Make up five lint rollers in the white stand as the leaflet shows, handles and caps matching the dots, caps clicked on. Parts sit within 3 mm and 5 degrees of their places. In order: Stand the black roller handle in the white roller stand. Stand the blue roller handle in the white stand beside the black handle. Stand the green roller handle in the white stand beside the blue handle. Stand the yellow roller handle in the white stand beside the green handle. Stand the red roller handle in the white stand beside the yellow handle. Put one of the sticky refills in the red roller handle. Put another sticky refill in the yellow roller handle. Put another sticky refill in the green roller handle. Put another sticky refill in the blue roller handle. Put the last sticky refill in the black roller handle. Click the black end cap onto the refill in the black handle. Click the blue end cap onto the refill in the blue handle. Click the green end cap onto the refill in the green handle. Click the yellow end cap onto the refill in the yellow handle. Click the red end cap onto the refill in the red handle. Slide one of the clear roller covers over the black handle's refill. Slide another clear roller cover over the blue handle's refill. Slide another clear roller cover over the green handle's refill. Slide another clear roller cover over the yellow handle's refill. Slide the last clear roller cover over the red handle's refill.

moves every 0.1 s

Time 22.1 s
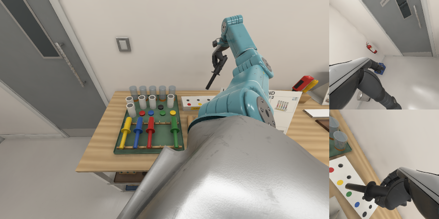C546 R587576417531591473492531595029t516525624i521569625m504569625e579547341 L368522214500600500585500447096t515512623i521394624m504394625e400526152 E442546

R543495499506513486500
R543498499506513486500
R543501499506512486500t502532488i499477492
R543506499506512486500e503511495
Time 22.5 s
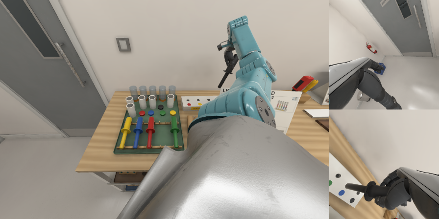C546 R603574417542587474512523597029t516525624i521569625m504569625e581549339 L368522214500600500585500447096t515512623i521394624m504394625e400526152 E442546

R542512498506513486500e503511496
R538520499506513487500e502512495
R533528499506513487500e503510494
R526540500506511488500
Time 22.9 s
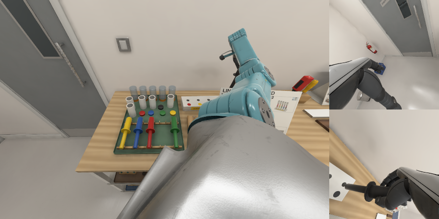C546 R622581417554580473536508593029t515525624i521569625m504569625e582553337 L368522214500600500585500447096t515512623i521394624m504394625e400526152 E442546

R520546500505509489500
R511542499503506494500
R504531500501503498500
R501517500
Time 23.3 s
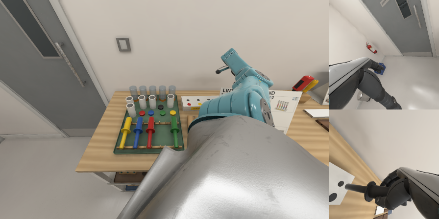C546 R628598417559575470545499589029t515525624i521569625m504569625e580557337 L368522214500600500585500447096t515512623i521394624m504394625e400526152 E442546

R500505500501500500500
hold
hold
R499505500500500502500
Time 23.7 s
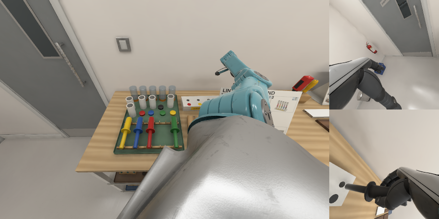C546 R628599417559575471545498589029t515525624i521569625m504569625e580558337 L368522214500600500585500447096t515512623i521394624m504394625e400526152 E442546

R498510500501500503500
R498511500501500503500
R499509500
R500508500
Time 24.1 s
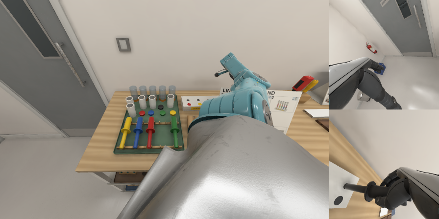C546 R627603417556578472546499589029t515525624i521569625m504569625e580559337 L368522214500600500585500447096t515512623i521394624m504394625e400526152 E442546

R500508500
R500505500
hold
hold
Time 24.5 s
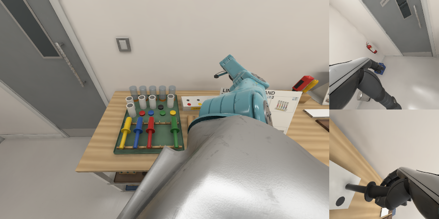C546 R627606417556578472546499589029t515525624i521569625m504569625e579560337 L368522214500600500585500447096t515512623i521394624m504394625e400526152 E442546

R500507500t504532488
R500515500
R500518500
R500517500
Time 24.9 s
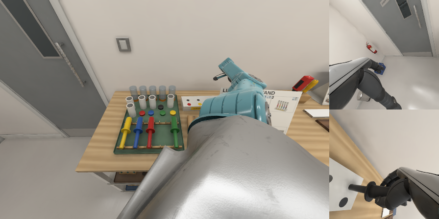C546 R627611417557577472546499589029t515525624i521569625m504569625e578561338 L368522214500600500585500447096t515512623i521394624m504394625e400526152 E442546

R500513500
R500509500
R500505500
hold
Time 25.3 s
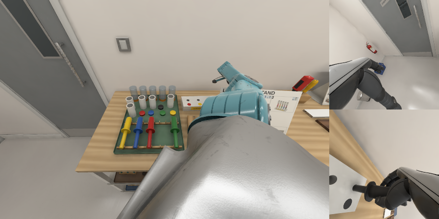C546 R627615417557578472545499589029t515525624i521569625m504569625e576562339 L368522214500600500585500447096t515512623i521394624m504394625e400526152 E442546

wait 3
Rt502517496i499488497m501494499
Rt501500500i500499500m500499500
Rt500499500i500501500m500501500
Rt500499500i500502500m500502500
Rt500499500i500502500m500503500
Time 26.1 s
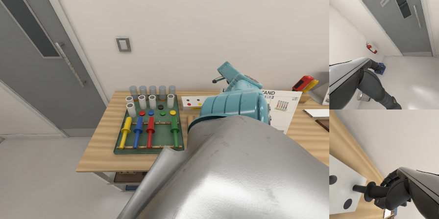C546 R627615417556578472545499589033t515522625i521571626m504570625e576563339 L368522214500600500585500447096t515512623i521394624m504394625e400526152 E442546

Rt500498500i500503500m500503500
Rt500494500i500506500m500506500
Rt500495500i500505500m500504500
Rt500497500i500502500m500502500
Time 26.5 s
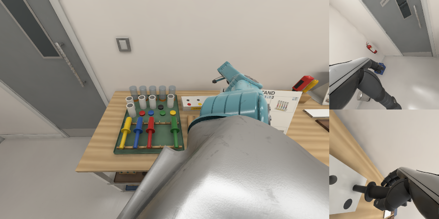C546 R627615417556578472545499589042t515519625i521576626m504576626e576563339 L368522214500600500585500447096t515512623i521394624m504394625e400526152 E442546

hold
hold
hold
hold
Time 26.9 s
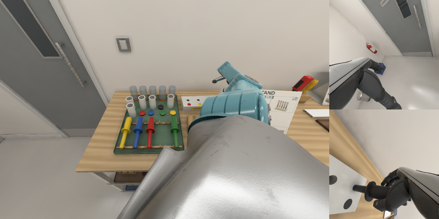C546 R627615417556578472545499589044t515517625i521576626m504576626e576563339 L368522214500600500585500447096t515512623i521394624m504394625e400526152 E442546

hold
hold
hold
R493490504
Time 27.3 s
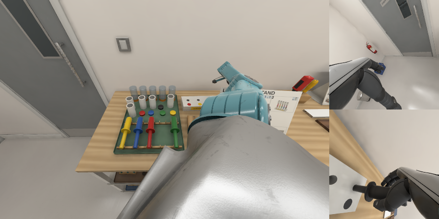C546 R627615417556578472545499589044t515517625i521576626m504576626e576563339 L368522214500600500585500447096t515512623i521394624m504394625e400526152 E442546

R484479508
R474468511499499500500
R466463512499497501500
R459464510498494505500
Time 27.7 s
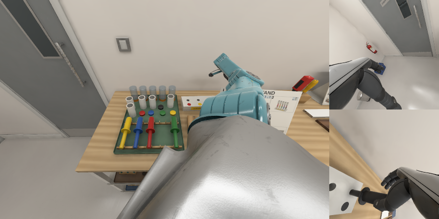C546 R617603421557578473544500590044t515517625i521576626m504576626e576559340 L368522214500600500585500447096t515512623i521394624m504394625e400526152 E442546

R455469505496490508500e504492499
R452476500495487510500
R451482496495486511500
R451488493495485511500
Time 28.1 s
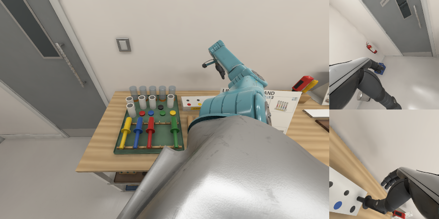C546 R597592422550583477527510596044t515517625i521576626m504576626e578558339 L368523214500600500585500447096t515512623i521394624m504394625e400526152 E442546

R450492492494485511500
R449495490494485512500
R450498488494485512500t500499500i500501500m500501500
R450500487494485512500e500503499
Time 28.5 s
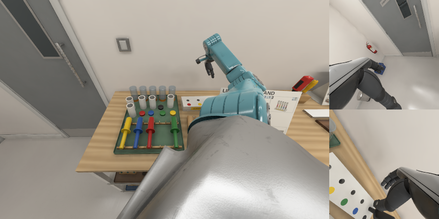C546 R575590418542589481502520598044t515517625i521576626m504577626e578561338 L368523214500600500585500447096t515512623i521394624m504394625e400526152 E442546

R450502486494485513500
R450503485494485513500
R451504484494485512500
R451504483494485512500
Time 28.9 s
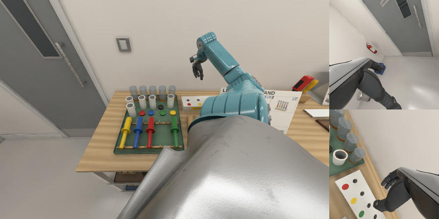C546 R554590411530593482477526594046t515516625i521577626m504577626e577562338 L368522214500600500585500447096t515512623i521394624m504394625e400526152 E442546

R452504481494485513500
R452504480494485513500
R453504479495485512500e497503501
R453504478495484512500
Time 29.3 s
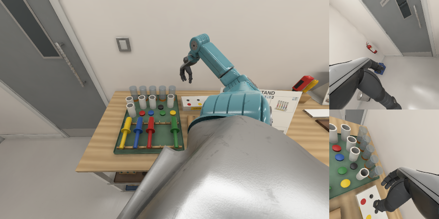C546 R534592403519596480452527584046t515516625i521577626m504577626e576564338 L368522214500600500585500447096t515512623i521394624m504394625e400526152 E442546

R454504476494484513500
R454504475494485513500
R455504474494485512500i500501500m500501500
R456504473494485512500
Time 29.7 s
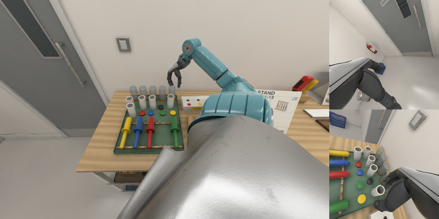C546 R514593392508597476431523568046t515516625i521577626m504577626e573566339 L368522214500600500585500447096t515512623i521394624m504394625e400526152 E442546

R456504472494485513500
R457504471494485513500
R458504470494485512500t500499500e493504503
R458505469494485512500e492504503
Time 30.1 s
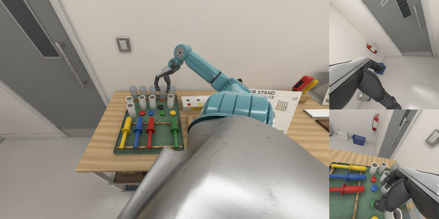C546 R498594381500595470416516552047t515516625i521578626m504578626e570568341 L368522214500600500585500447096t515512623i521394624m504394625e400526152 E442546

R458507469494485513500
R459510469494485513500
R460514469494485513500
R461519471494485513500
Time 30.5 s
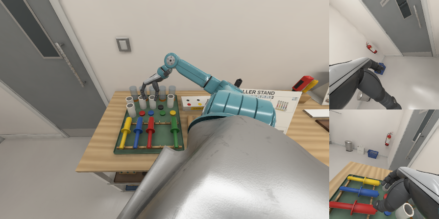C546 R479599366491591460404503527047t515516625i521578626m504578626e564572342 L368522214500600500585500447096t515512623i521394624m504394625e400526152 E442546

R463525473495486512500
R467533476495486512500
R472540479494486512500
R479547484495488510500
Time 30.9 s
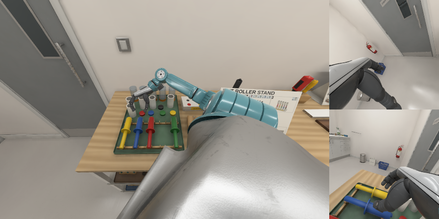C546 R465612355486585450401487507047t515516625i521578626m504578626e553585339 L368522214500600500585500447096t515512623i521394624m504394625e400526152 E442546

R485550488497491507500
R492543493499495504500
R497531497500498502500
R500517500
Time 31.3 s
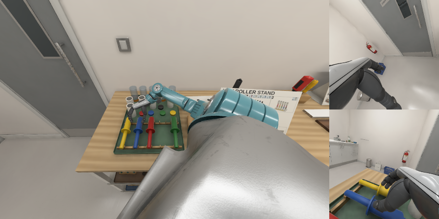C546 R460629351484583446402480498047t515515625i521578626m504578626e545593334 L368522214500600500585500447096t515512623i521394624m504394625e400526152 E442546

hold
hold
hold
R500508501
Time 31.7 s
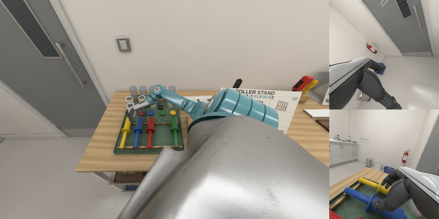C546 R460631351484583446402480498047t515515625i521578626m504578626e545593334 L368522214500600500585500447096t515512623i521394624m504394625e400526152 E442546

R500517503
R500524503
R500526502501500500500
R500523500
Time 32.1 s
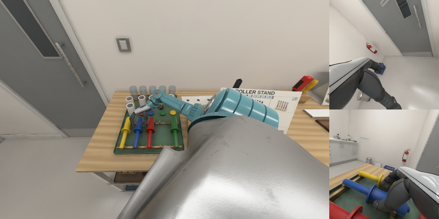C546 R461641352484583447402480498047t515515625i521578626m504578626e541595332 L368522214500600500585500447096t515512623i521394624m504394625e400526152 E442546

R500516500
R500509499
hold
R500500500
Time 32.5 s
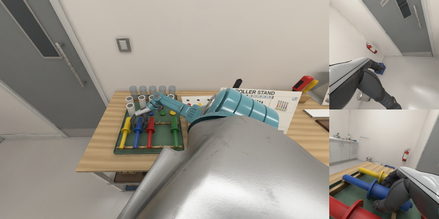C546 R460644352484583447402480498047t515515625i521578626m504578626e540596332 L368522214500600500585500447096t515512623i521394624m504394625e400526152 E442546

Rt500503500i500497500m500497500
Rt500509500i500491500m500491500
Rt500512500i500487500m500487500
Rt500505500i500495500m500495500
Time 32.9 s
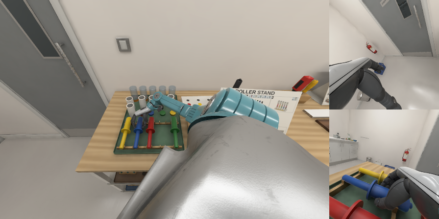C546 R460644352484583447402480498033t515522625i521570626m504570626e540596332 L368522214500600500585500447096t515512623i521394624m504394625e400526152 E442546

Rt501509498i500494499m500498499
Rt502522493i499487496m501495497
Rt503533488i499479493m501490496
hold
Rt503532488i499477492m500487496
hold
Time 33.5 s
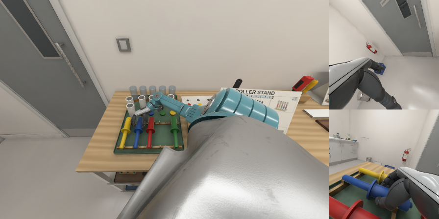C546 R460644352484583447402480498030t515525624i521569626m504570625e540596332 L368522214500600500585500447096t515512623i521394624m504394625e400526152 E442546

hold
hold
R500487500500501499500
R502472502501502498500
R508459506503503497500
